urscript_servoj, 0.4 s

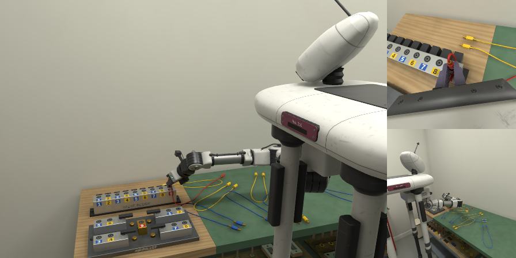R joints 21 78 -92 105 37 -66 62, 790 341 96, 63 36 -69, 51 -86 2, 13. Torso joints 667. Base. Camera -588 589 774, 93 -24 -29, -26 -96 -2
servoj([0.3676, 1.3568, -1.6096, 1.8391, 0.6470, -1.1536, 1.0845])
rq_move(226)
set_torso([0.667])
set_base([0.000, 0.000, 0.0000])

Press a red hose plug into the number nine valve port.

servoj([0.3622, 1.3491, -1.6360, 1.8175, 0.6402, -1.1330, 1.0911])
rq_move(255)
